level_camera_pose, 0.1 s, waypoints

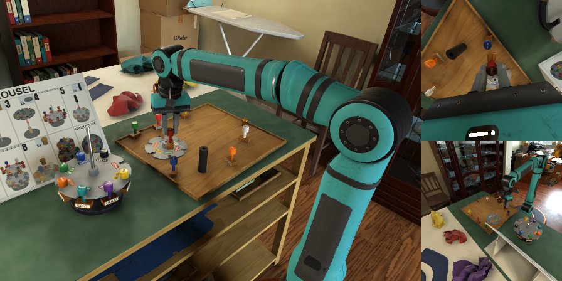R -87 548 924, 1 100 1, -95 1 -32, 22. Camera 1523, 4 53 85, 100 -7 0
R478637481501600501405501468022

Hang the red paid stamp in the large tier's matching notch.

R461638469500600500424500435000
